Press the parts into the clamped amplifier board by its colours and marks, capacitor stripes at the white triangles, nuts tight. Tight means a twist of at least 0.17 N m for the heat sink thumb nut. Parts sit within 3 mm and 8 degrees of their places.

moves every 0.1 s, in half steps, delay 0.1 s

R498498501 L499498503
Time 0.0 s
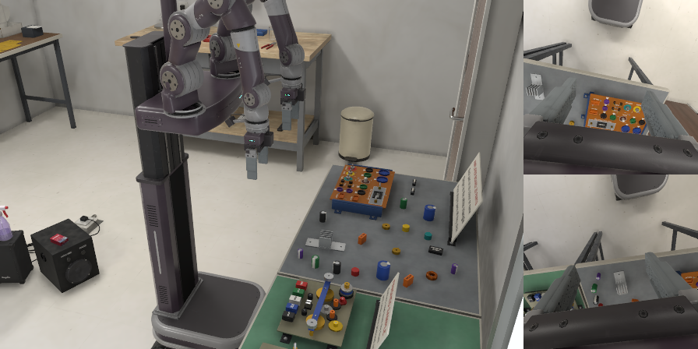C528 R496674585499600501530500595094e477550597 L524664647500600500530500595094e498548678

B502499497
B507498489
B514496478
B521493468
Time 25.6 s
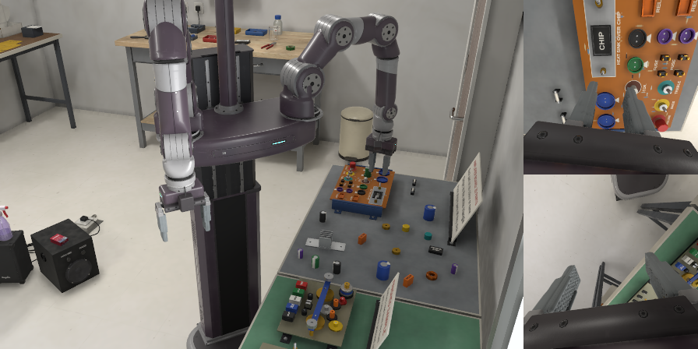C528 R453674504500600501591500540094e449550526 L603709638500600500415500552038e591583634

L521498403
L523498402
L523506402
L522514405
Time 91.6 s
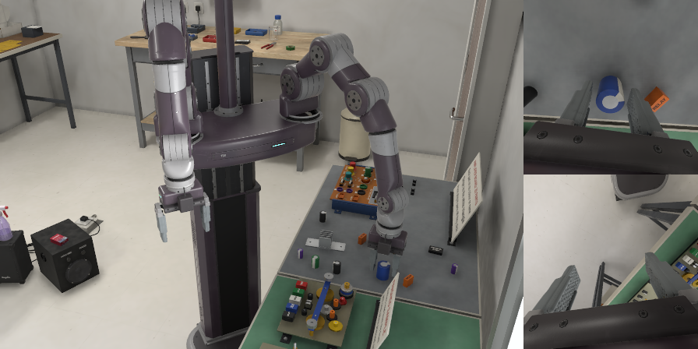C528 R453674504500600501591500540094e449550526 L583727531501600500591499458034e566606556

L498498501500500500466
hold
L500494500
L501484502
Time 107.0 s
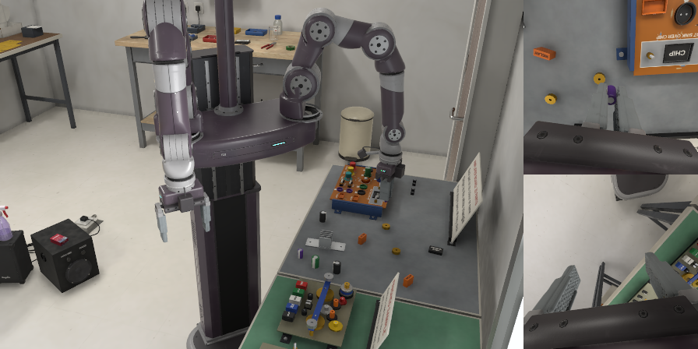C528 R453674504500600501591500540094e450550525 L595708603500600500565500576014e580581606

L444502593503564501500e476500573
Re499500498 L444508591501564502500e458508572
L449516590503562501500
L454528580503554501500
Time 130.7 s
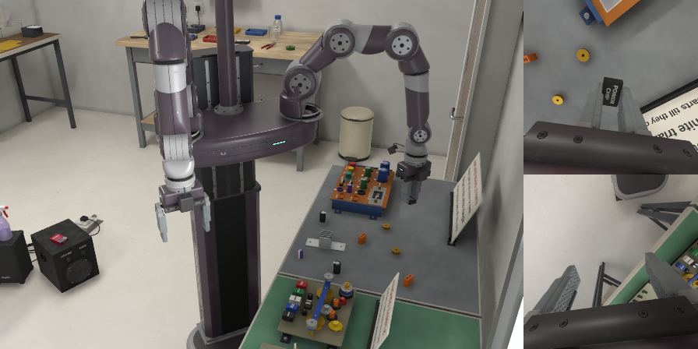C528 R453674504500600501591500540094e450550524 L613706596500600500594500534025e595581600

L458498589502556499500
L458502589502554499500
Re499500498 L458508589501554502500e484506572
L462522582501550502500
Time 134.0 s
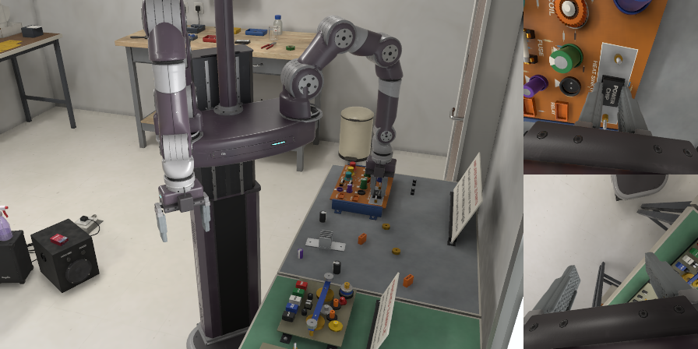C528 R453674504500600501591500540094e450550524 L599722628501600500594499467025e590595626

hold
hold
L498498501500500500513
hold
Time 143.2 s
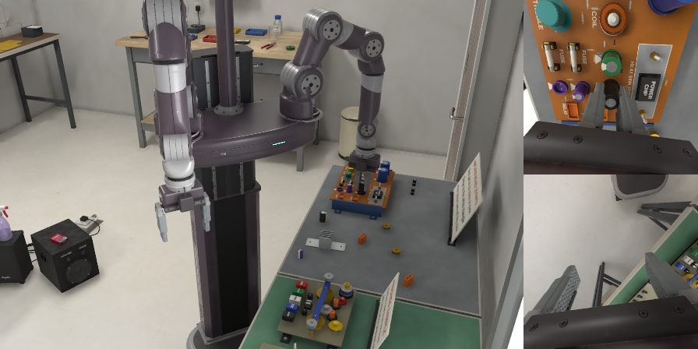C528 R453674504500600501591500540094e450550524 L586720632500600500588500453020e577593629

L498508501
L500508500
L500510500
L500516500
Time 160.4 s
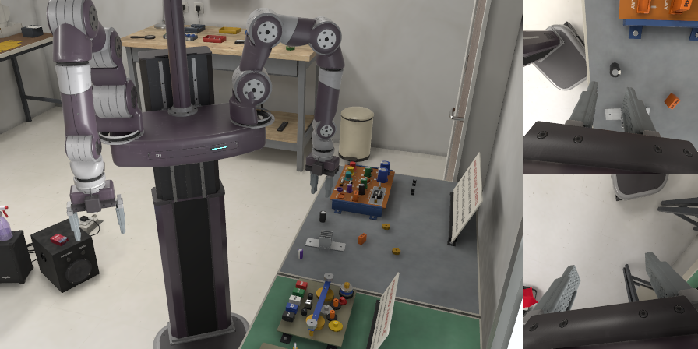C528 R401674505500600501597500526094e401550524 L548706602500600500588500453038e544579603

L508506502e514506500
L501518502e516520502
L498532501e520532501
Re499502503 L498544501e517546501
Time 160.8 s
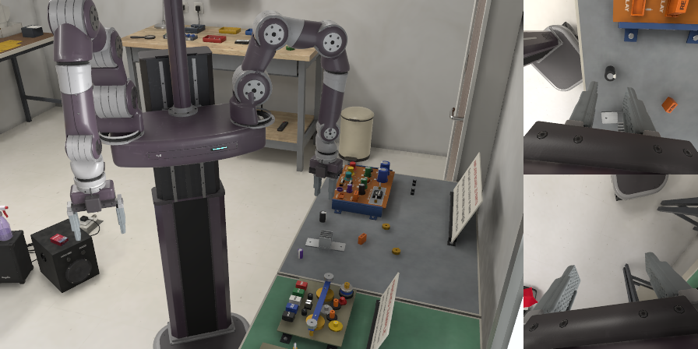C528 R402674505500600501597500526094e401550525 L549710603500600500588500453038e548583603

L500548500
L500538500
L498522501
L498508501
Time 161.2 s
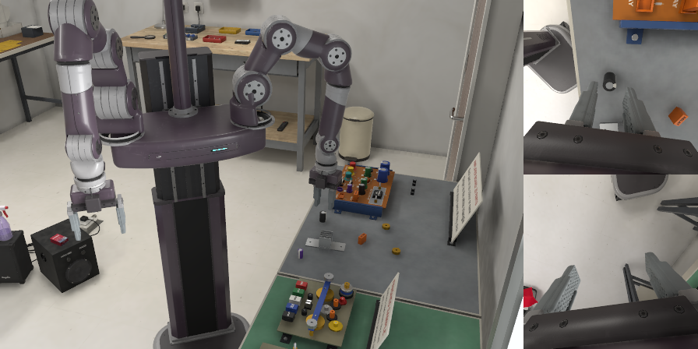C528 R402674505500600501597500526094e401550525 L549719603500600500588500453038e550591604

hold
hold
hold
L497510499
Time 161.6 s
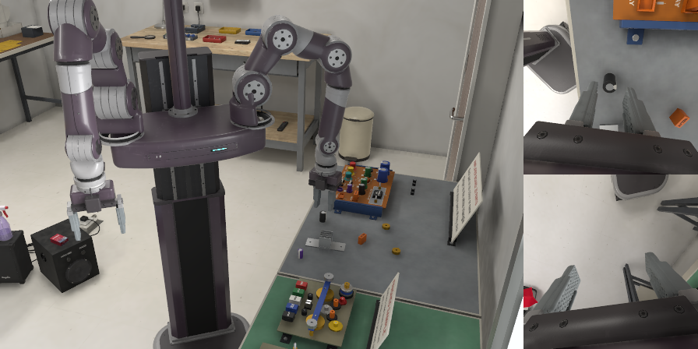C528 R402674505500600501597500526094e401550525 L549719603500600500588500453038e550592604

L497522499502500499500
L498536501
L498544501
L498536501
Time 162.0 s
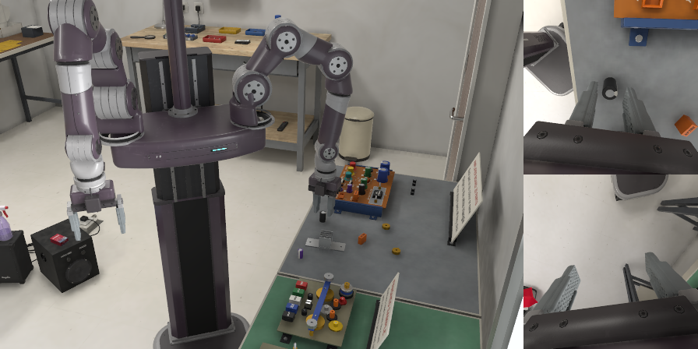C528 R402674505500600501597500526094e401550525 L549727603500600500588500453038e552599603

L498520501500500500500
L498508501
hold
hold
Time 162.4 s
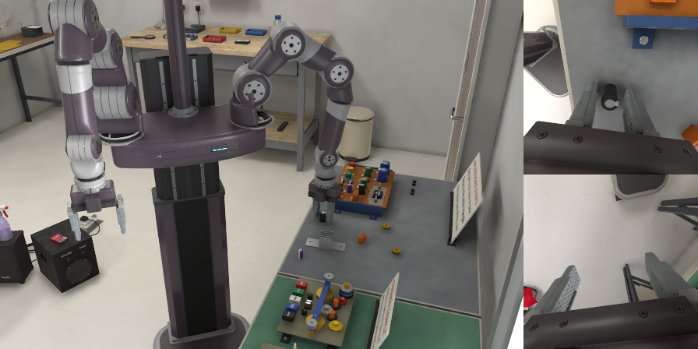C528 R402674505500600501597500526094e401550525 L549730603500600500588500453038e553602603

hold
hold
L498498501500500500462
hold
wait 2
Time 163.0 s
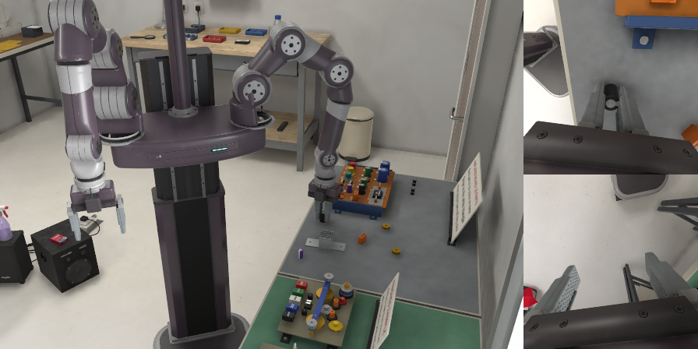C528 R402674505500600501597500526094e401550525 L549730603500600500588500453020e552602603

L499492498
L499482498
L498466501
L498446504500496500500
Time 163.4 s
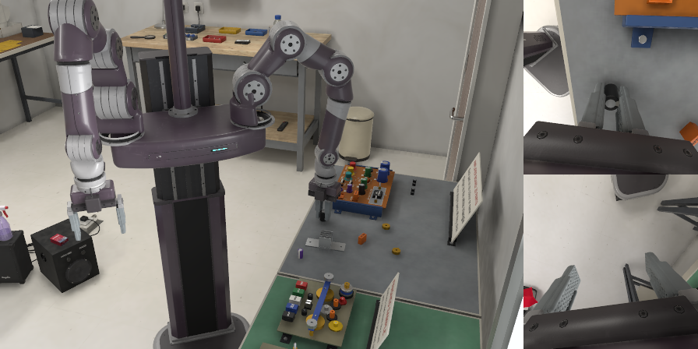C528 R402674505500600501597500526094e401550525 L549727603500600500588500453020e552598603

L505430511500486500500
L514424522500472500500
Re499500498 L524428537498454501500e488432529
Re500500500 L534438552498436501500e503442541
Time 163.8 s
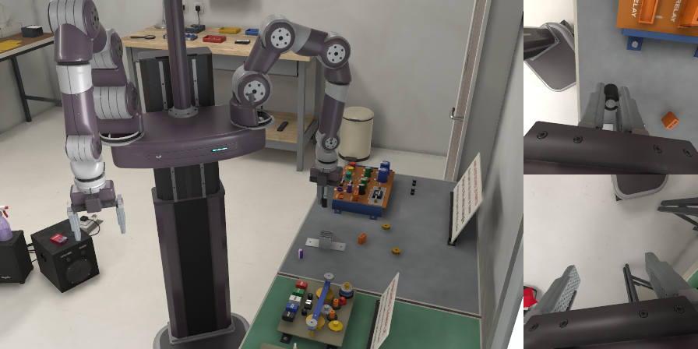C528 R402674505500600501597500526094e401550525 L552712606501600500594499467020e548583607

Re501500502 L539456556501430502500e517460544
Re502500503 L536478553500434500500e528480544
L534492549500438500500
L531498549500440500500
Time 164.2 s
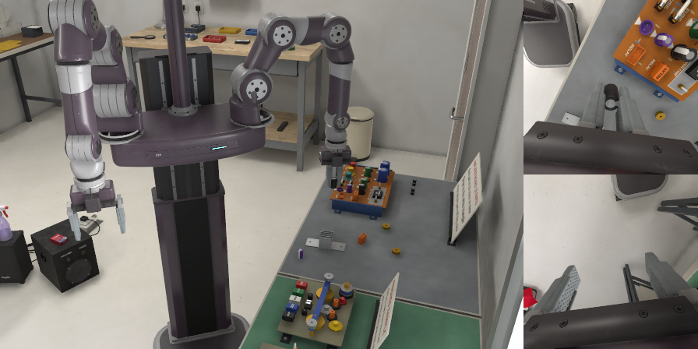C528 R402674505500600501597500526094e401550525 L560704617500600500599500516020e552577616

L529498545500440500500
L530498547502440499500
L535498554503434501500
L540498562501424502500
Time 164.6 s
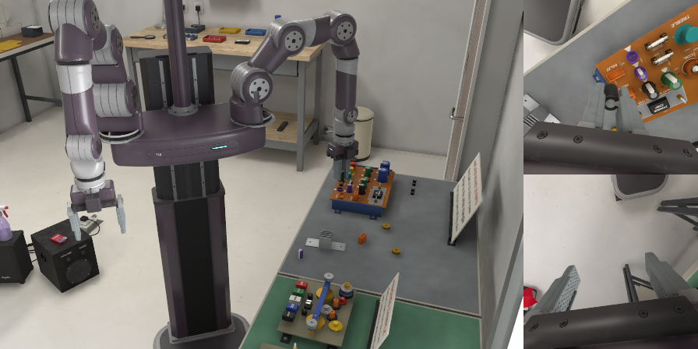C528 R402674505500600501597500526094e401550525 L568704628500600500580500559020e556578624

L544498564502420499500
L544498564502418499500
L544498564502418499500
L544498564502420499500
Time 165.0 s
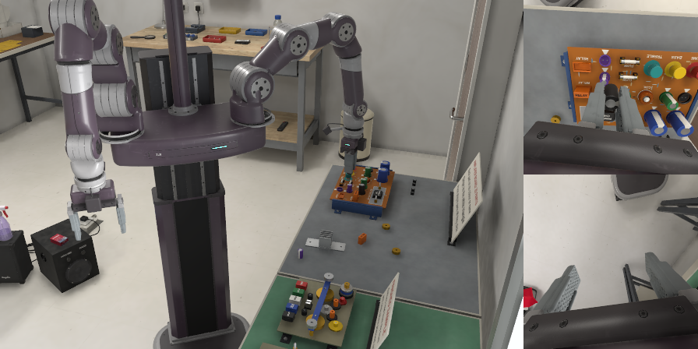C528 R402674505500600501597500526094e401550525 L578704642500600500531500595020e556582631

L544498564502420499500
L545496562502418499500
L543496563502418499500
L544498564502420499500
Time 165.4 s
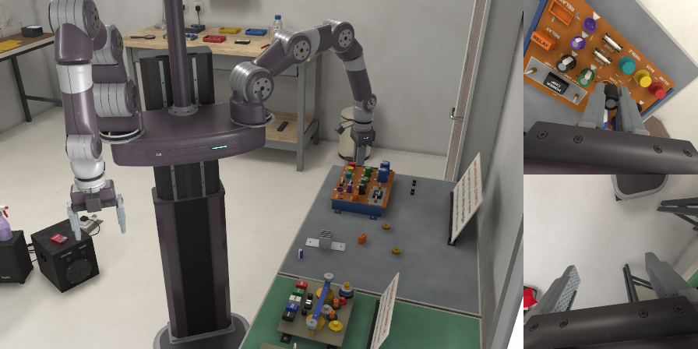C528 R402674505500600501597500526094e401550525 L589704656499600500470500595020e556589637

L543500563501422497500
L541502557501426497500
L533514548502438499500
L524530534502454499500
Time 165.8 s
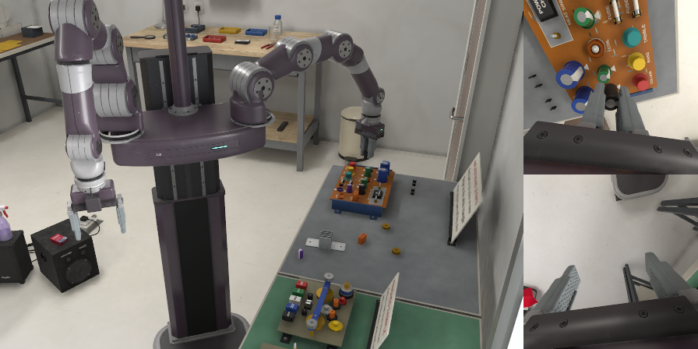C528 R402674505500600501597500526094e401550525 L598705669500600500423500563020e557601642

L514542517502474499500
L504546507502490499500
L501538502
L499524498
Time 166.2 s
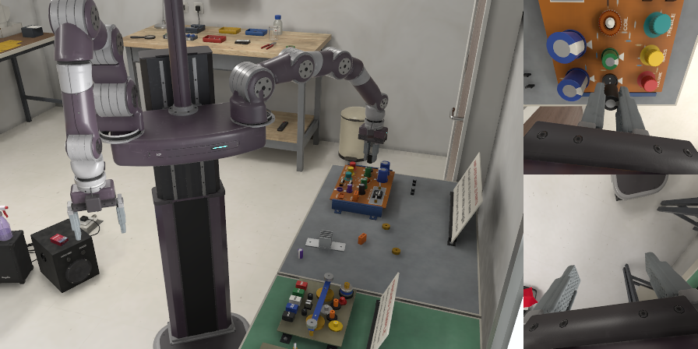C528 R402674505500600501597500526094e401550525 L601715673499600500413499549020e557613643

L498510497499500498500
hold
L497498499
hold
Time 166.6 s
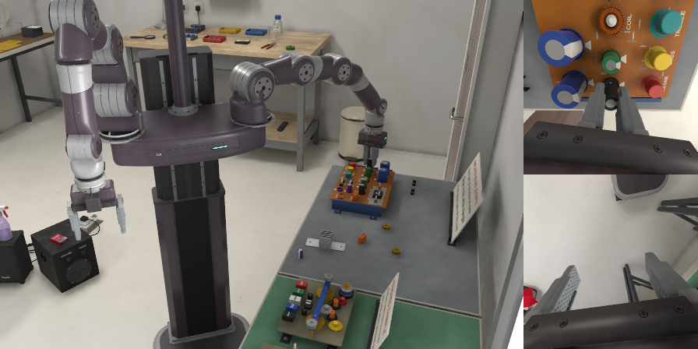C528 R402674505500600501597500526094e401550525 L601717673500600500413500549020e557614643

hold
hold
hold
L498496497
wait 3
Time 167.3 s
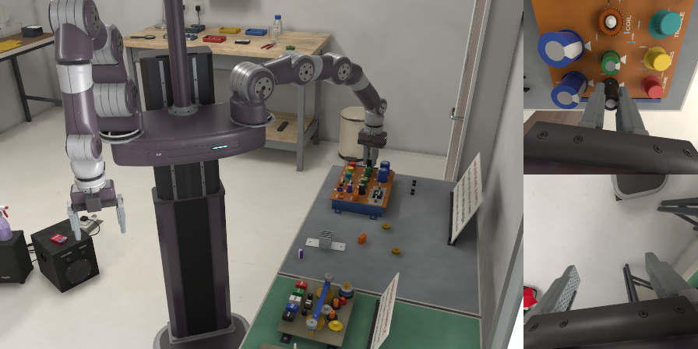C528 R402674505500600501597500526094e401550525 L601717673500600500413500549020e557614643

L500506500
L500514500
L497514499
L497510499
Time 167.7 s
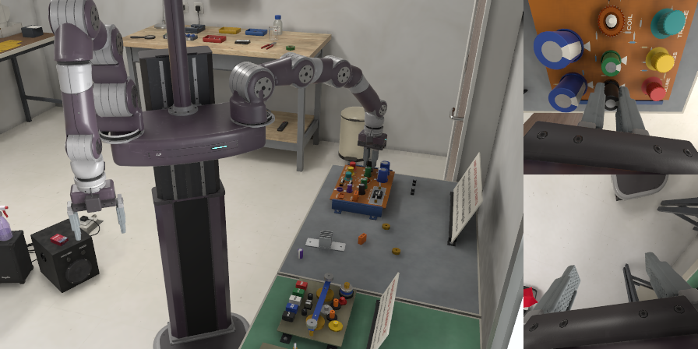C528 R402674505500600501597500526094e401550525 L601719673500600500413500549020e557617643

L497508499
L499508498
L499512498
L499516498
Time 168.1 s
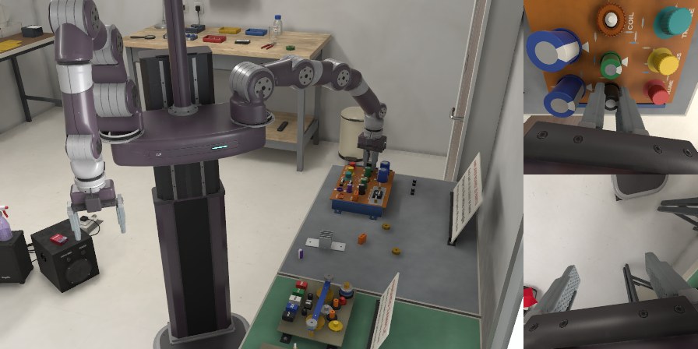C528 R401674505500600501597500526094e401550525 L601721673500600500413500549020e557619643

L496524498
L499528498
L499530498
hold
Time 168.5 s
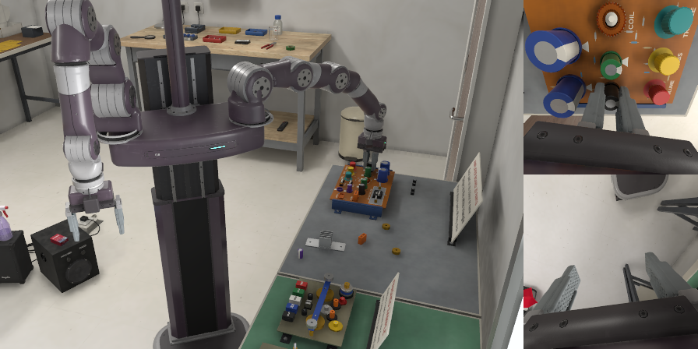C528 R401675504500600501597499526094e401550525 L601721673501600500413501549020e557622642

L498516497
L498504497
L498502497
hold
